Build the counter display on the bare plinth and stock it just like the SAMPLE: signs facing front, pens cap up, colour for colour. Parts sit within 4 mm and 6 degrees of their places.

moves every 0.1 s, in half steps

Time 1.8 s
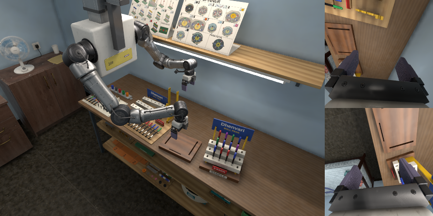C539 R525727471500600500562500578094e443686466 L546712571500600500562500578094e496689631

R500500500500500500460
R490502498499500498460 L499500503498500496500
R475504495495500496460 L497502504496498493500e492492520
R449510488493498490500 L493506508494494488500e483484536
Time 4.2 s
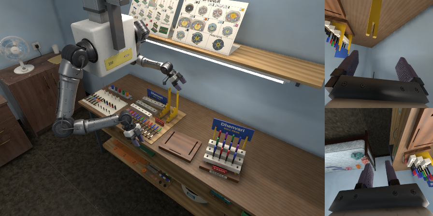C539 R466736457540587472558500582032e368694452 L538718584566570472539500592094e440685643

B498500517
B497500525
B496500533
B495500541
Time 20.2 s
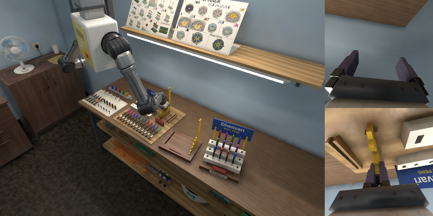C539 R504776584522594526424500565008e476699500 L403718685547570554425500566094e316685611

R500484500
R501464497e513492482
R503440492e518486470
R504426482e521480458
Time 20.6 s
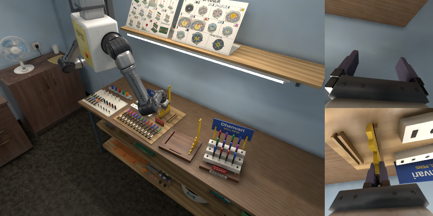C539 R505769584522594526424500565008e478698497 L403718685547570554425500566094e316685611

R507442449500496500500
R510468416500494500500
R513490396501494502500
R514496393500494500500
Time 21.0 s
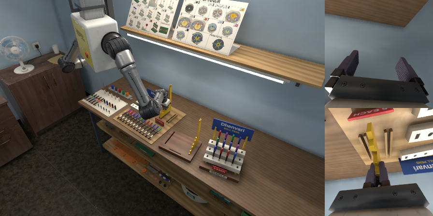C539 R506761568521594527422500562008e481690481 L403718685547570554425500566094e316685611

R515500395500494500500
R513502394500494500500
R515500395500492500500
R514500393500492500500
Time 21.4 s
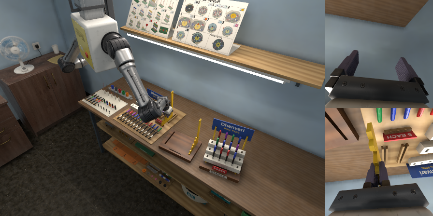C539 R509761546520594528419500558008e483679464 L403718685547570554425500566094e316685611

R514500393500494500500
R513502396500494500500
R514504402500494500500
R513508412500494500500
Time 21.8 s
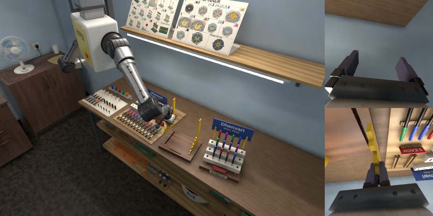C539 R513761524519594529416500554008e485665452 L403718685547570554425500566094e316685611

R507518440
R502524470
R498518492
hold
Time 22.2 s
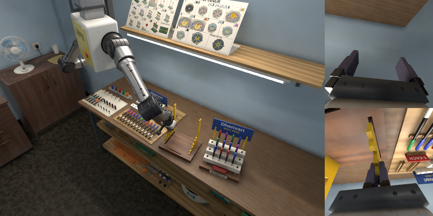C539 R513765516518594529415500553008e485662450 L403718685547570554425500566094e316685611

R502502499
hold
hold
R500498500
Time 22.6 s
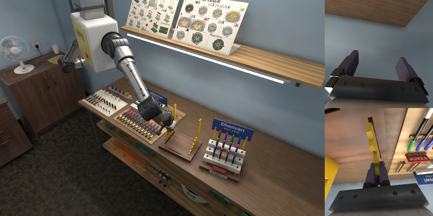C539 R514765516518594529415500553008e485663450 L403718685547570554425500566094e316685611

hold
hold
hold
R500514500
R500528500
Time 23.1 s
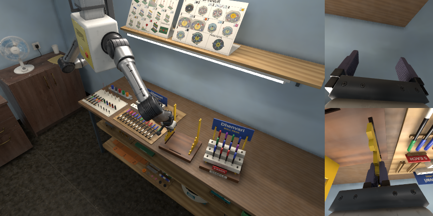C539 R514766515518594529415500553008e485663450 L403718685547570554425500566094e316685611

R498536501
R500538500
R502534499
R500530500
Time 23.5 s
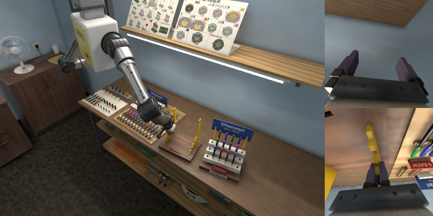C539 R514774516518594529415500553008e483669454 L403718685547570554425500566094e316685611

R500518500
R500508500
hold
hold
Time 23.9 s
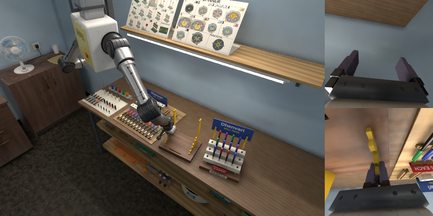C539 R514777516518594529415500553008e483670455 L403718685547570554425500566094e316685611

R500500500
hold
R500500500500500500524
hold
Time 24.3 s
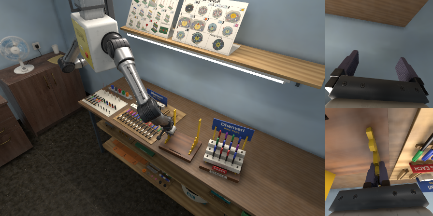C539 R514777516518594529415500553008e483670455 L403718685547570554425500566094e316685611

hold
hold
hold
hold
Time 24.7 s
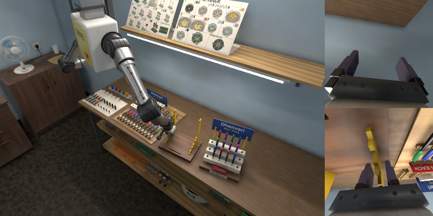C539 R514777516518594529415500553032e483670455 L403718685547570554425500566094e316685611

R499498498
R497484495
R494464489
R487438480500498500500
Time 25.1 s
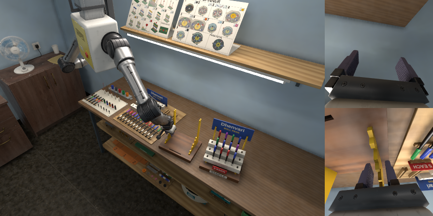C539 R513773515518594529415500553032e483668453 L403718685547570554425500566094e316685611

R479422477500494500500
R470440486496482500500
R465470502493468499492
R462492513490462498500
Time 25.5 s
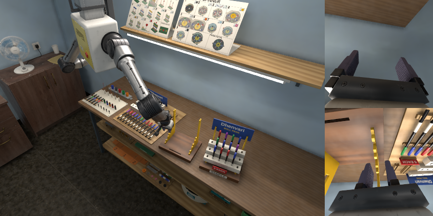C539 R507761512515595528409502542032e485657446 L403718685547570554425500566094e316685611

R462498513490462498500
R464500512490462498500
R465500511490462498500
R464500512490462498500
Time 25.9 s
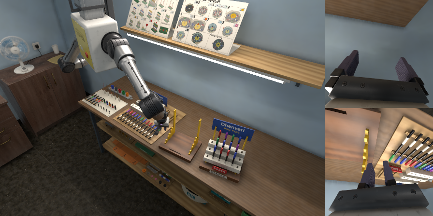C539 R500761514509597524401505515024e487657448 L403718685547570554425500566094e316685611

R464502514488462499500
R469502518488464499500
R475502529490464498500
R483504541490462498500e518524531
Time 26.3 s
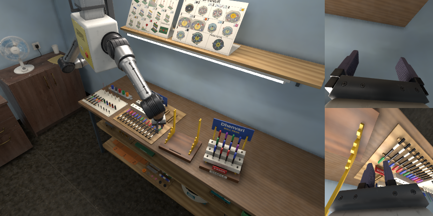C539 R493761518504598518401507487024e488660450 L403718685547570554425500566094e316685611

R492506554490462498500e521532541
R500506565490462498500
R500506570491462500500
R501506572488462499500
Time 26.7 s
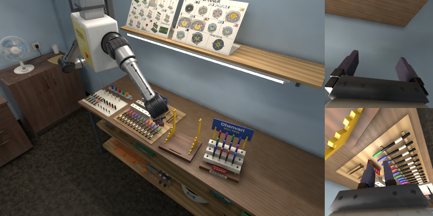C539 R492762531501599512409506459024e493668460 L403718685547570554425500566094e316685610

R504506572490464498500
R502506573490464498500
R503508571490464498500
R504514568490464498500
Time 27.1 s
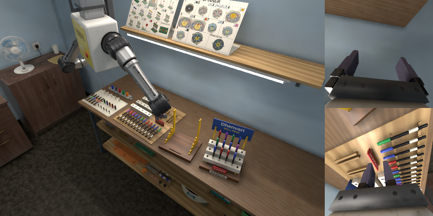C539 R492764547500600504423503436024e496676474 L403718685547570554425500566094e316685610

R505522561491468500500
R502530539495480498500
R502532517497492499500
R497524499
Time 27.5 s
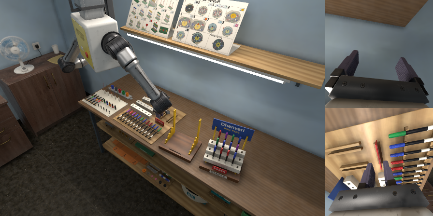C539 R493770555500600500435500424024e497682485 L403718685547570554425500566094e316685611

R500512500
hold
hold
hold
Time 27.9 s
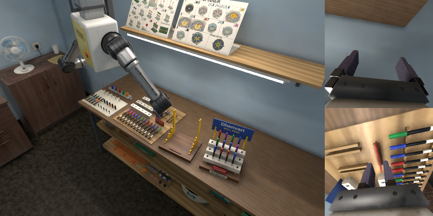C539 R493771555500600500435500424024e497682486 L403718685547570554425500566094e316685611

R500520500
R500538500
R498544501
R500538500
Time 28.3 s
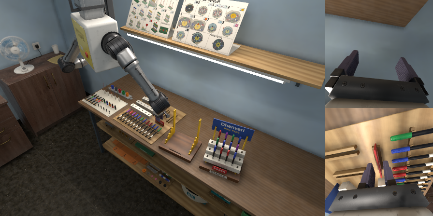C539 R493779555500600500435499424024e495685488 L403718685547570554425500566094e316685611

R502528499
R500520500500500500476
R500512500
R500506500
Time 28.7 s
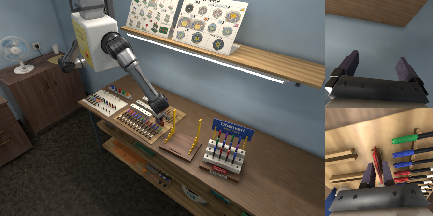C539 R493782555500600500435499424016e494687490 L403718685547570554425500566094e316685611

hold
hold
hold
hold
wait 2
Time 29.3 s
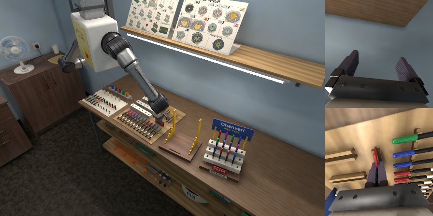C539 R493783555500600500435500424003e494687491 L403718685547570554425500566094e316685611

R500484500
R499466498
R498444483500498500500
R494436463
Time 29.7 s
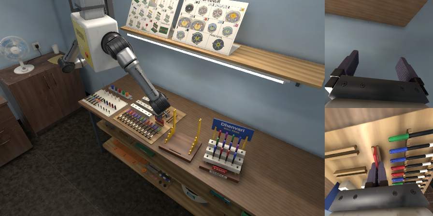C539 R493774553500600500435500424003e496684487 L403718685547570554425500566094e316685611

R487450432500498500500
R480474409500496500500
R477490395500496500500
R479494394500496500500
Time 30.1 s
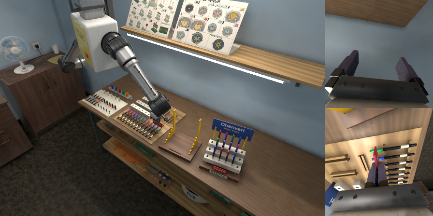C539 R489768534500600500437500422003e496675471 L403718685547570554425500566094e316685611

R479494396500496500500
R479492396500494500500
R483494394500494500500
R496494396500496500500
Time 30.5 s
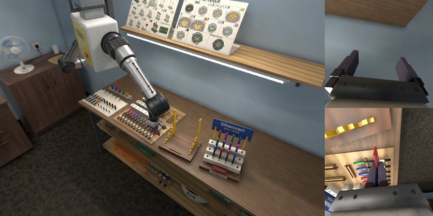C539 R485767512500600500440500420003e494663457 L403718685547570554425500566094e316685611

R524496404501496502500
R555500415500494500500
R578502430500494500500
R587504441498494501500
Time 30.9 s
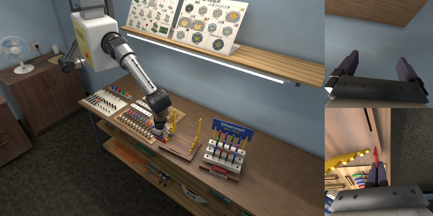C539 R497767495500600500443500418003e495653451 L403718685547570554425500566094e316685611

R591504446500494500500
R592504447500494500500
R584508449
R575514458499496498500
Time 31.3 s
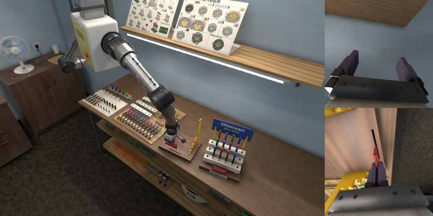C539 R516769484500600500446500416003e499649452 L403718685547570554425500566094e316685611

R547522473
R522526486
R504520495
hold
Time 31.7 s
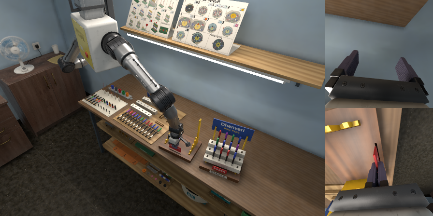C539 R520773481500600500447500415003e500652455 L403718685547570554425500566094e316685611

hold
R500500500
hold
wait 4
R500508500503500505500
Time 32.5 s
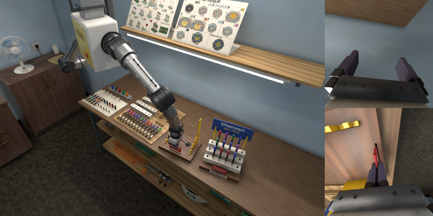C539 R520773481500600500447500415003e500652455 L403718685547570554425500566094e316685611

R501516497505498509500
R502516499506498508500
R502512499506500508500
R502510499
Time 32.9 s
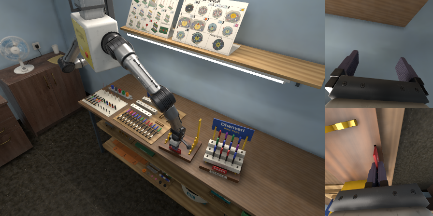C539 R521776481493600504447500415003e501654457 L403718685547570554425500566094e316685611

hold
R501504502
hold
R501500502
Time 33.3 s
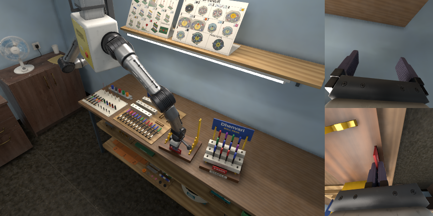C539 R521777481493600504447500415003e501656458 L403718685547570554425500566094e316685611

R501500502
R502504499
R504506498
R501508497
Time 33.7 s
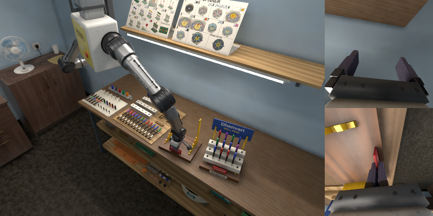C539 R521778481493600504447500415003e500656458 L403718685547570554425500566094e316685611

R499508498499500498500
R499510498495500496500e506504508
R498510501494500492500
R499510503495500491500
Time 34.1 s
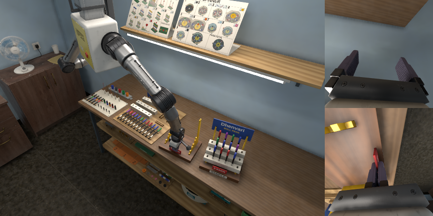C539 R521780481497600501447500415003e501657459 L403718685547570554425500566094e316685611

R498510501496500493500
hold
hold
R500500500
hold
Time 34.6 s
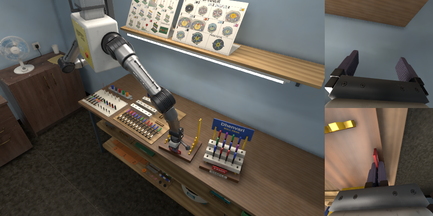C539 R521781481500600500447500415003e501659460 L403718685547570554425500566094e316685611

R500500500500500500521
hold
R500500500
hold
hold
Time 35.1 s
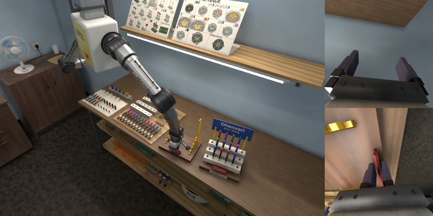C539 R521781481500600500447500415022e501659460 L403718685547570554425500566094e316685611

hold
R500498500
R500484500
R498464501
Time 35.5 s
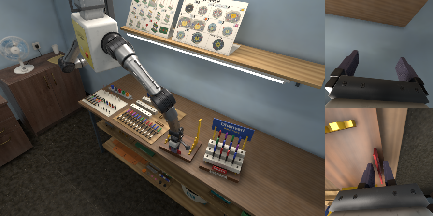C539 R521780482500600500447500415024e501657459 L403718685547570554425500566094e316685611

R491440505
R478428514
R449446531500502500500
R420476551500504500530
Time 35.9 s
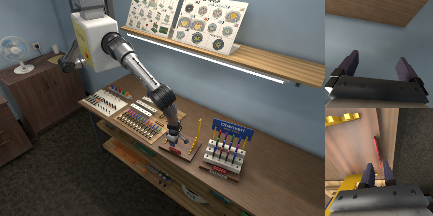C539 R516767484500600500447500415024e500648452 L403718685547570554425500566094e316685611

R405496561500504500500
R405500561500504500500
R406500558501504502500
R406500558501506502500
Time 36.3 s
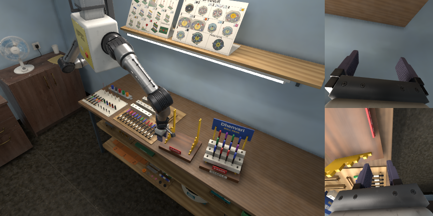C539 R496766497500600500445500417043e497652452 L403718685547570554425500566094e316685611

R407502560
R411502562500504500500
R420500571500504500500
R429500580500504500500
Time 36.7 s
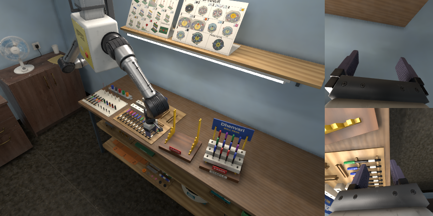C539 R477767510500600500442500419054e492662455 L403718685547570554425500566094e316685611

R439502591500504500500
R451502596
R463502603500502500500e490564564
R471502605500504500500e492562572
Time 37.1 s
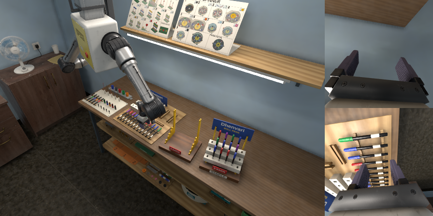C539 R466767530500600500440500420054e488676465 L403718685547570554425500566094e316685611

R475502608
R474502606500502500500
R474500606500504500500
R474500606
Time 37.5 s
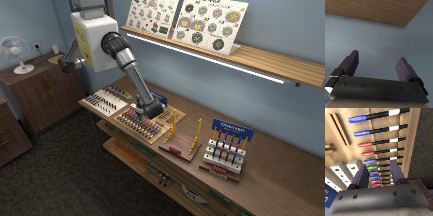C539 R460767553500600500438500422054e485689482 L403718685547570554425500566094e316685610

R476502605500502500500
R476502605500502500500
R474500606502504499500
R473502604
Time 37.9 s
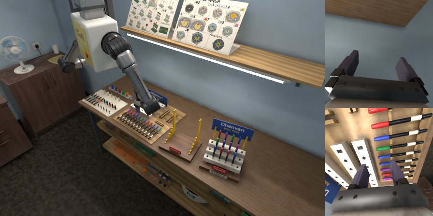C539 R455767576500600500436500423054e480698502 L403718685547570554425500566094e316685610

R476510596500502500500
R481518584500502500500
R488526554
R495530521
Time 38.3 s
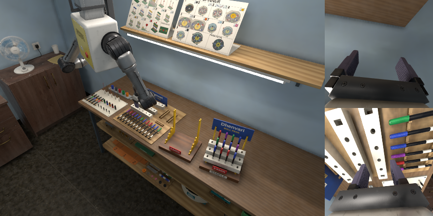C539 R451771593500600500435500424054e475701518 L403718685547570554425500566094e316685610

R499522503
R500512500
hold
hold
